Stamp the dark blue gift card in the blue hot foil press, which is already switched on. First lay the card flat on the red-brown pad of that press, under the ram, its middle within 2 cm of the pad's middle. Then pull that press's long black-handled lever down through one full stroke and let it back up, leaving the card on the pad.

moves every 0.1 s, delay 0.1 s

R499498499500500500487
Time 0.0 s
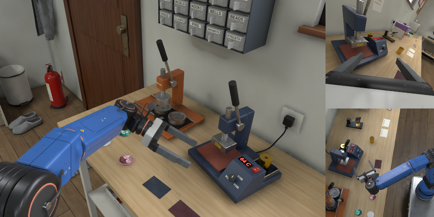C535 R527667423587537468473481405128

R498499499501497501500
R495500498502493502464
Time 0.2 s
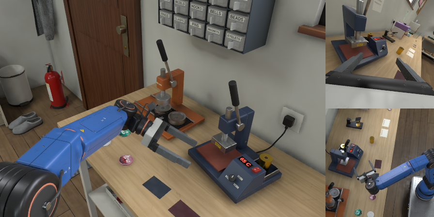C535 R527667423587537468474481405128

R491502497503489504500
R487503496504485506460
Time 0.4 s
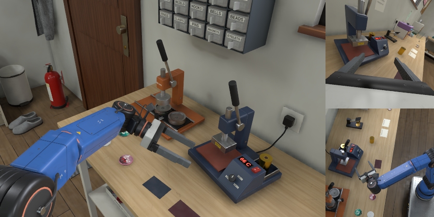C535 R525667422589539474480482404098

R484505495504481508474
R482506495504479509500
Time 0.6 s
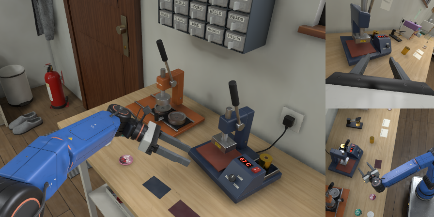C535 R523668421589543486492484402066

R481508495504478510500
R479511494504477511500
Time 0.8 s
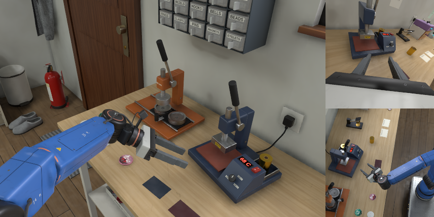C535 R519670421587549501508487401066

R477513493503476512500
R475516493502475514500
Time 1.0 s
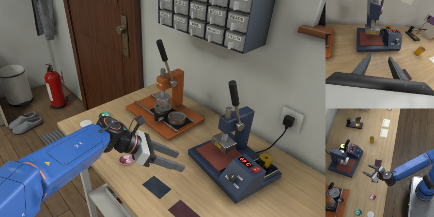C535 R514673419582556516526490404066

R474519492500475514500
R474520492499475513500
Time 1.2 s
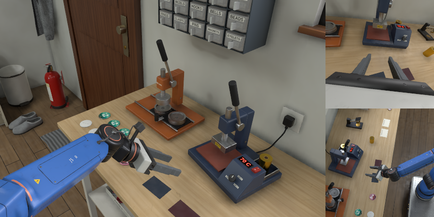C535 R509677418572563530543494410066

R475519492498477511500
R479515493497481509500
